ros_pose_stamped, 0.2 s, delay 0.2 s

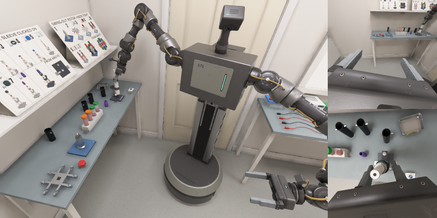R 164 -727 186, 25 -33 -91, -80 -61 0, 50. L 511 350 230, 31 -93 -20, -94 -27 -21, 110. Base. Camera 972 235 828, -67 -42 -61, -55 83 4
right_pose: {position: {x: 0.1642, y: -0.7270, z: 0.1857}, orientation: {x: 0.875, y: -0.435, z: 0.190, w: 0.092}}
right_gripper: {position: 0.0499}
left_pose: {position: {x: 0.5107, y: 0.3501, z: 0.2301}, orientation: {x: 0.577, y: -0.517, z: 0.549, w: 0.314}}
left_gripper: {position: 0.1100}
base: {forward: 0.0000, left: 0.0000, turn_left: 0.000}

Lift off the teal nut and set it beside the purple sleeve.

right_pose: {position: {x: 0.1670, y: -0.7283, z: 0.1857}, orientation: {x: 0.587, y: -0.780, z: 0.128, w: 0.172}}
left_pose: {position: {x: 0.5111, y: 0.3498, z: 0.2299}, orientation: {x: 0.577, y: -0.517, z: 0.549, w: 0.314}}
